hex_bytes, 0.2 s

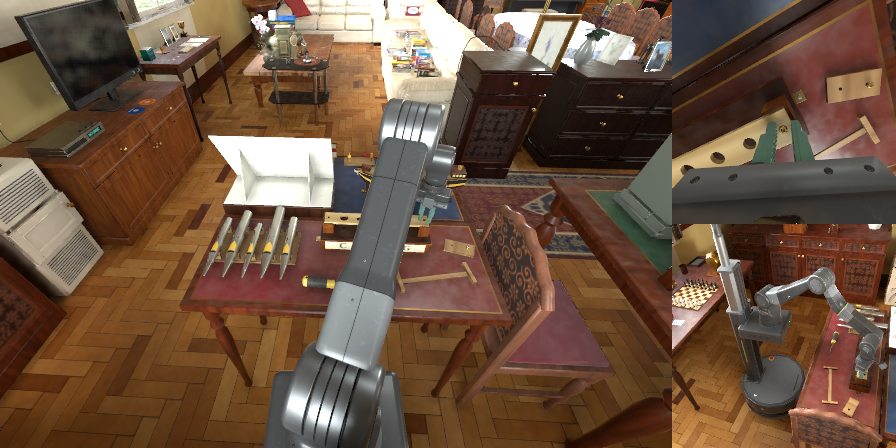R 296 676 752, 0 100 0, 91 0 -42, 18. Base. Head 0 43. Camera 796, 0 68 73, 100 0 0

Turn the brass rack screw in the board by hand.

8038017F8805804250D65800800800800800
